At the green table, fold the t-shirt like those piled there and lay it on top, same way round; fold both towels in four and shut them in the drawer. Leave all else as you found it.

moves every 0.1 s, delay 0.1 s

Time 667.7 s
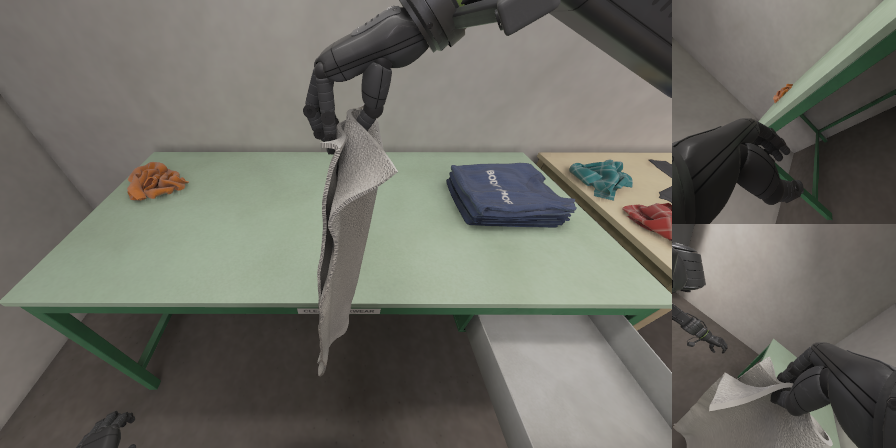C543 R501531315486599501402486510003t513532604i518545606m503550605r489541603l477571592e589524293 L402660273481590538539543418035t513484604i518437605m503437605r490437602l477435592e434599172 E500543

B500437500
B500439500
B500441501
B500444501
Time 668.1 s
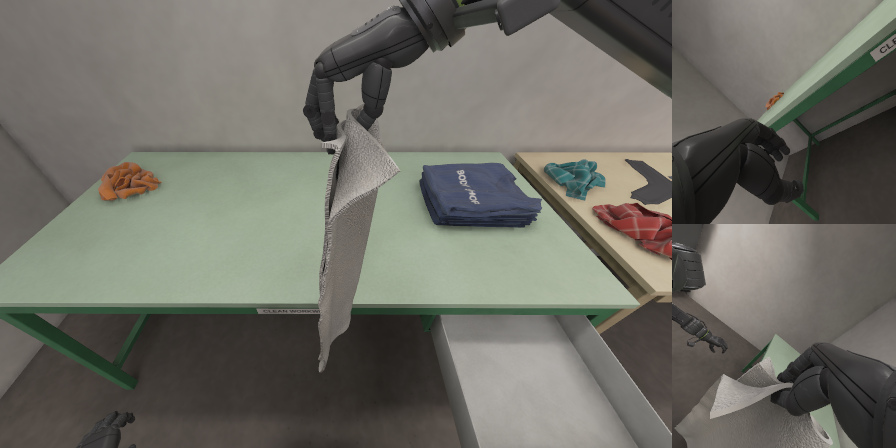C543 R501531315485599501402485510003t513532604i518545606m503550605r489541603l477571592e590524293 L402660273481590538539543418035t513484604i518437605m503437605r490437602l477435592e435599172 E500543

B500448500
B500451500
B500454500
B500458500
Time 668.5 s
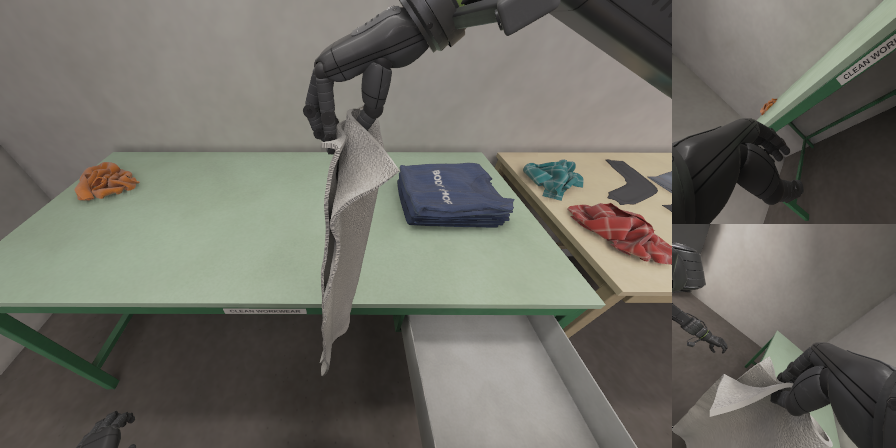C543 R501531315485599501402485510003t513532604i518545606m503550605r489541603l477571592e590524293 L402660273481590538539543418035t513484604i518437605m503437605r490437602l477435592e435599172 E500543

B500462500
B500466500
B500469500
B500474500
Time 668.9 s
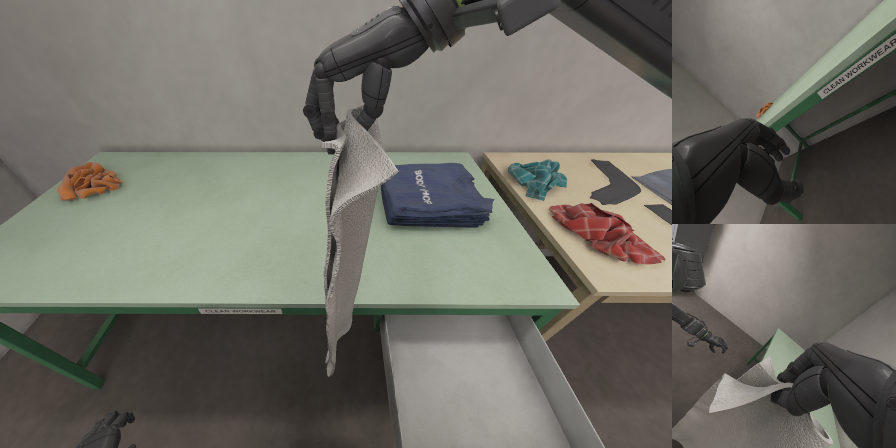C543 R501531315485599501402485510003t513532604i518545606m503550605r489541603l477571592e591524293 L401660273481590538539543418035t513484604i518437605m503437605r490437602l477435592e436599172 E500543

B500478500
B500483500
B500487500
B500491500
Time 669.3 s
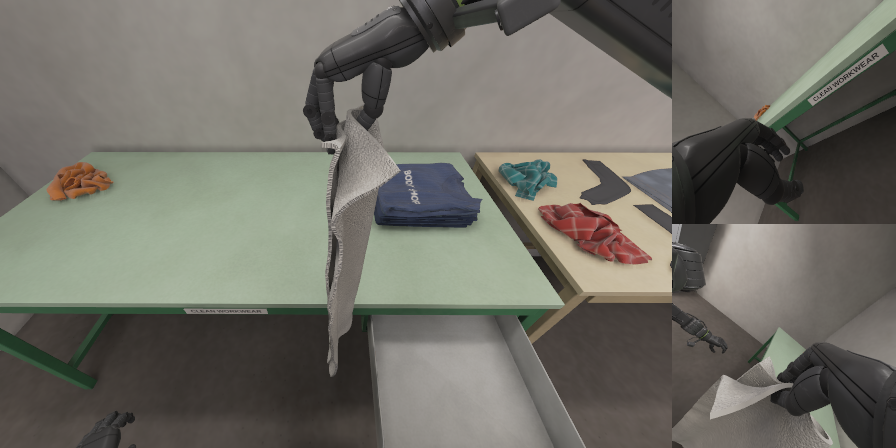C543 R501531315485599501402485510003t513532604i518545606m503550605r489541603l477571592e592524293 L401660273481590538539543418035t513484604i518437605m503437605r490437602l477435592e437599172 E500543

hold
hold
hold
hold
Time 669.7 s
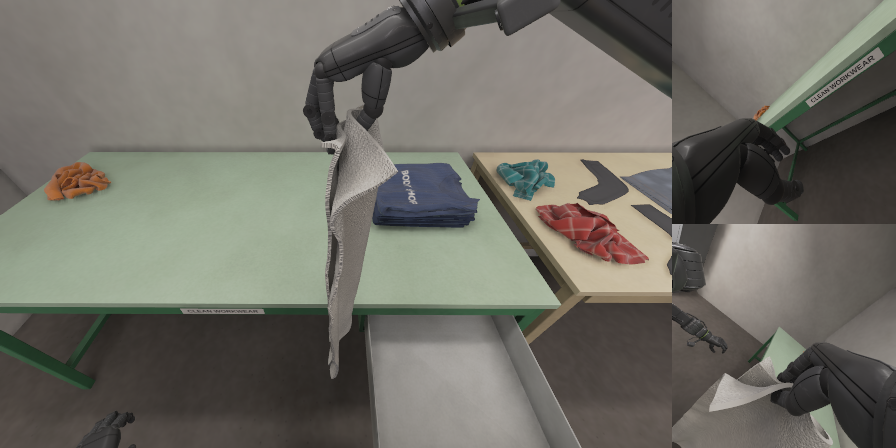C543 R501531315485599501402485510003t513532604i518545606m503550605r489541603l477571592e593524293 L402660273481590538539543418035t513484604i518437605m503437605r490437602l477435592e438599172 E500543

hold
hold
hold
hold
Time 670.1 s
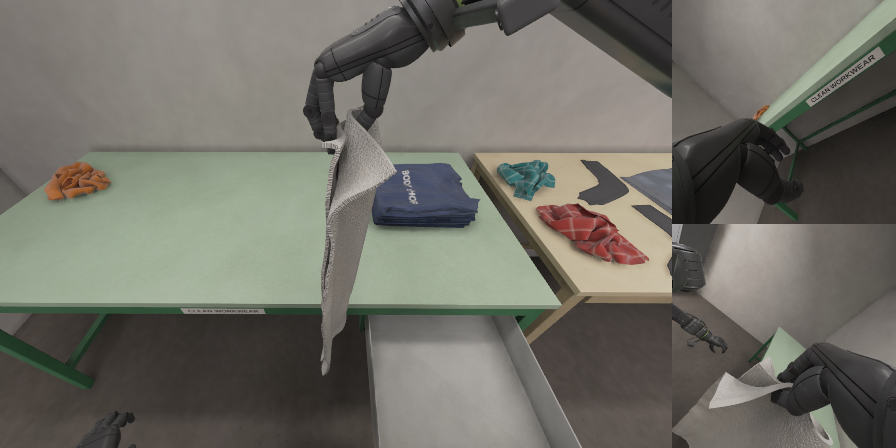C543 R501531315486599501402486510003t513532604i518545606m503550605r489541603l477571592e593524293 L402660273482590538539543418035t513484604i518437605m503437605r490437602l477435592e438599172 E500543

hold
hold
E492506
E469522
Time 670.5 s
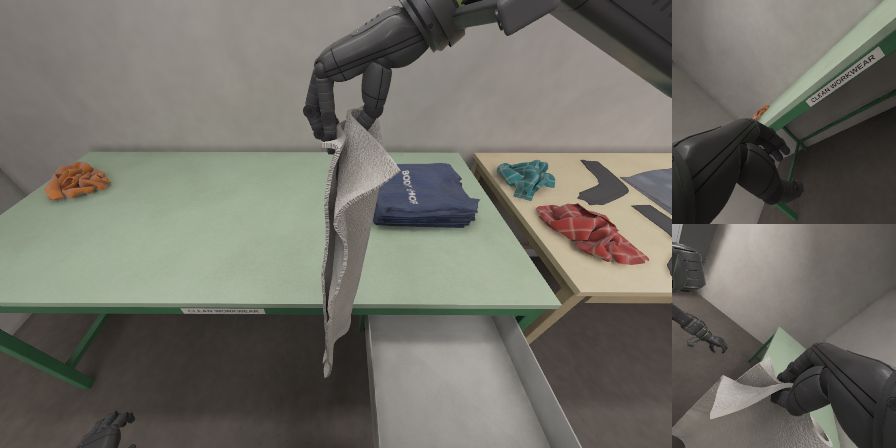C543 R501531315486599501402486510003t513532604i518545606m503550605r489541603l477571592e593524293 L402660273482591538539543418035t513484604i518437605m503437605r490437602l477435592e438599172 E500543

E441542
E424554
E430550
E454532
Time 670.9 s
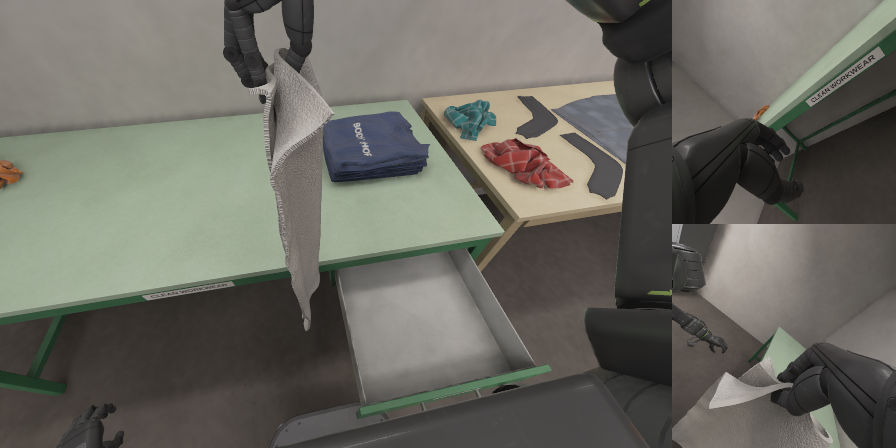C553 R481528315486599498402486487003t513532604i518545606m503550605r489541603l477571592e576521315 L394656251473590533557543430035t513484604i518437605m503437605r490437602l477435592e453596161 E487553

hold
hold
hold
hold
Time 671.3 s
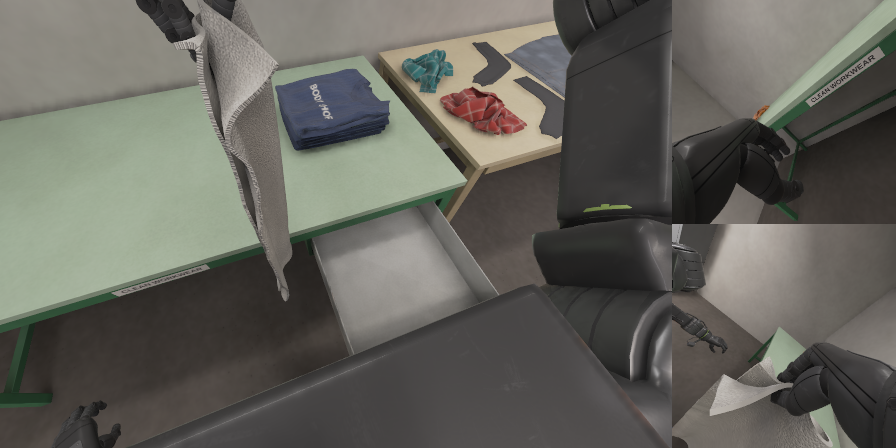C557 R472526313486599496404486476003t513532604i518545606m503550605r489541603l477571592e566519324 L393655240469590530565543437035t513484604i518437605m503437605r490437602l477435592e462594158 E480557

hold
hold
hold
hold
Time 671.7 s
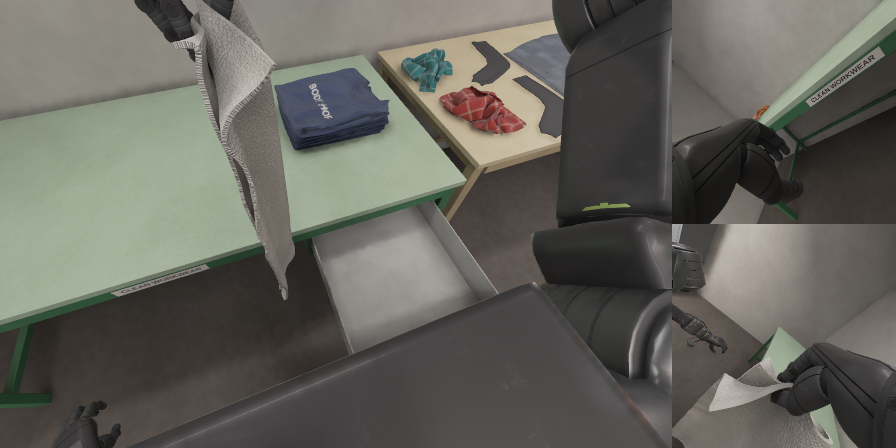C557 R472526313486599496404486476003t513532604i518545606m503550605r489541603l477571592e565519324 L393655240469590530565543437035t513484604i518437605m503437605r490437602l477435592e462594158 E480557

R501500499
R501504499e500505500 L500504499e500505500
R501511499e500512500 L500511499e500512500
R500519499e500520500 L500520499e500520500
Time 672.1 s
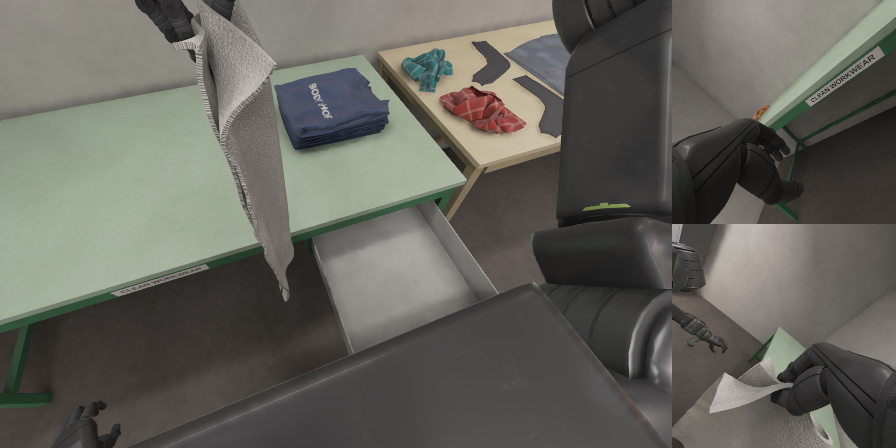C557 R472526313486599496404486476003t513532604i518545606m503550605r489541603l477571592e566519325 L392655239469590530565543437035t513484604i518437605m503437605r490437602l477435592e462594158 E480557

R500527499e500526500 L501528500e501527501
R500533499e501531501 L501534500e501531503
R501533499e501531501 L501533500e501531502
R501530499e501530500 L500530499e501530501
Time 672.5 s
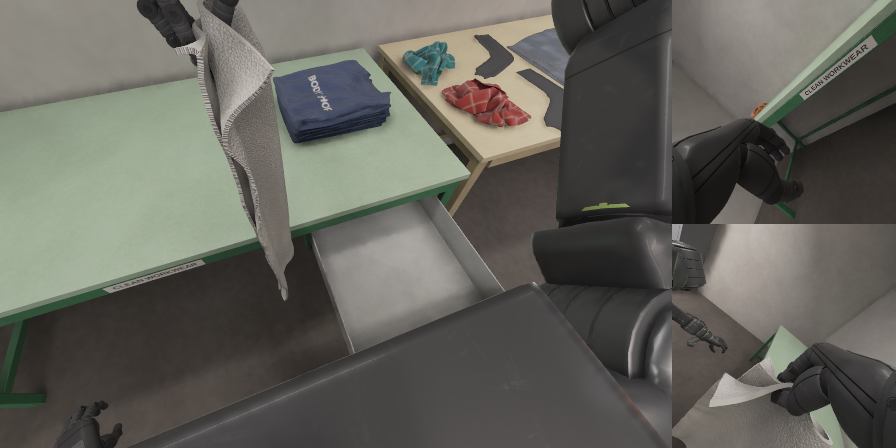C557 R472527313486599496404486475003t513532604i518545606m503550605r489541603l477571592e566519325 L393656240469590530565543437035t513484604i518437605m503437605r490437602l477435592e462594158 E480557

R501529499e500530500 L500529499e500530500
R501528499e500530500 L500529499e500530500
R500529499e500530500 L500530499e500530500
R500529499e500529500 L501529499e500529500
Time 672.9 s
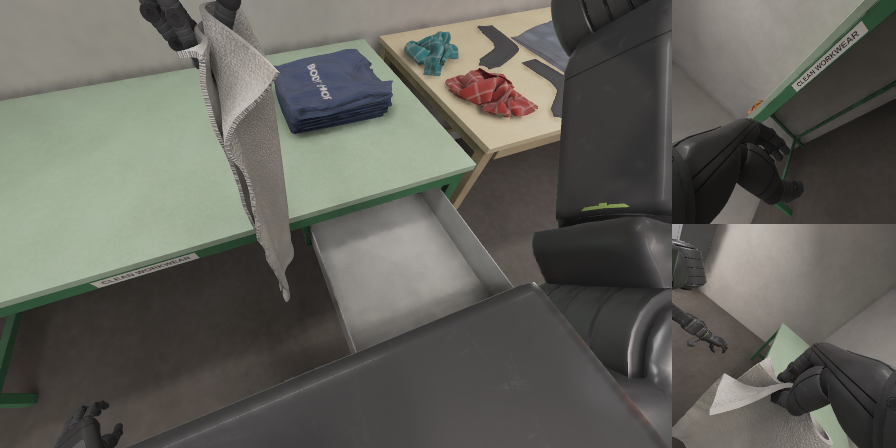C557 R472528313486599496404486476003t513532604i518545606m503550605r489541603l477571592e566519325 L392657240469590530565543437035t513484604i518437605m503437605r490437602l477435592e462594158 E480557

R500528499e500529500 L501528499e500528500
R501528499e500528500 L501528499e500528500
R501526499e500528500 L500526499e499527499
R501522499e499526499 L500522500e498525497
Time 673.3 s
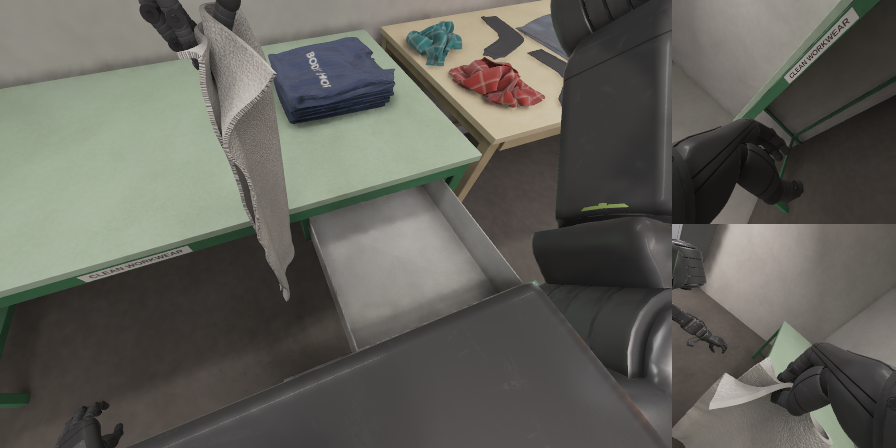C557 R472528313486599496404486476003t513532604i518545606m503550605r489541603l477571592e566519325 L393657239469590530565543437035t513484604i518437605m503437605r490437602l477435592e462594158 E480557

R501514499e498519499 L500515500e498518497
hold
hold
hold
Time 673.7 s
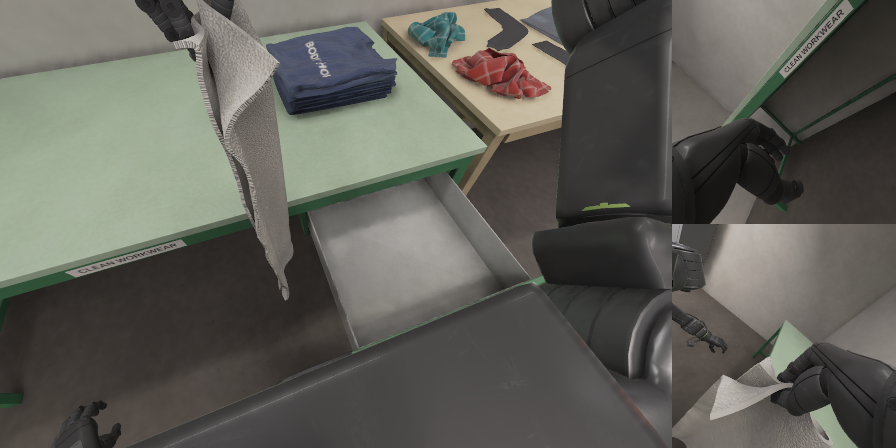C557 R472526313486599496404485476003t513532604i518545606m503550605r489541603l477571592e566519325 L393655240469591530565543437035t513484604i518437605m503437605r490437602l477435592e462594158 E480557

hold
hold
R501511498501499499500
R501521497501499498500
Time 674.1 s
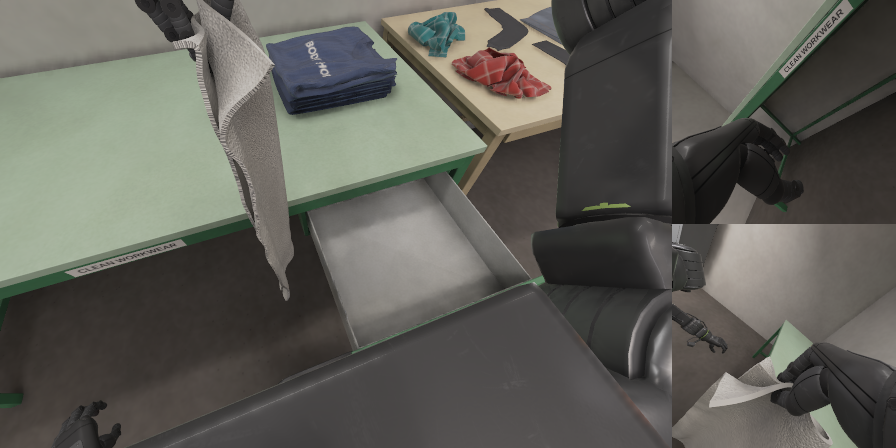C557 R472526313486599496404486475003t513532604i518545606m503550605r489541603l477571592e565520325 L393655240469590530565543437035t513484604i518437605m503437605r490437602l477435592e462594158 E480557

R501529497501498497500
R501532497501498496500
R501533497501498496500
R501534496501498496500e502509502
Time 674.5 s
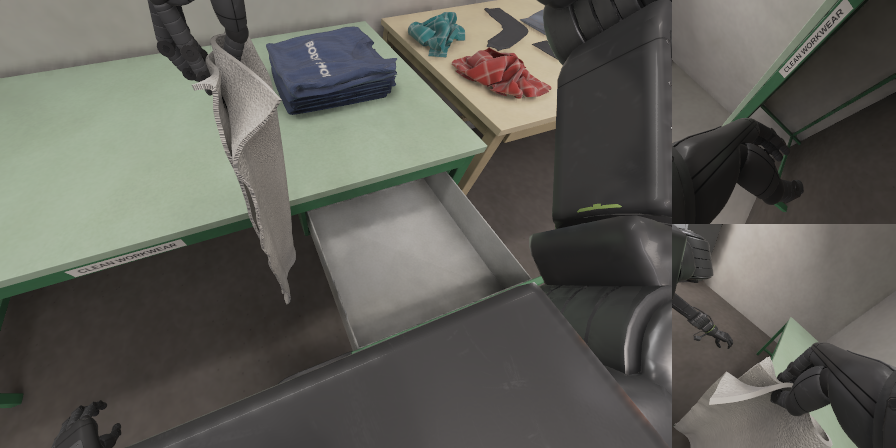C557 R472535313490599497404489474003t513532604i518545606m503550605r489541603l477571592e566522326 L393655240469591530565543437035t513484604i518437605m503437605r490437602l477435592e461594158 E480557

R501534496502498496500
R502534496502498496500
R502534496502498496500
R502534497501498495500
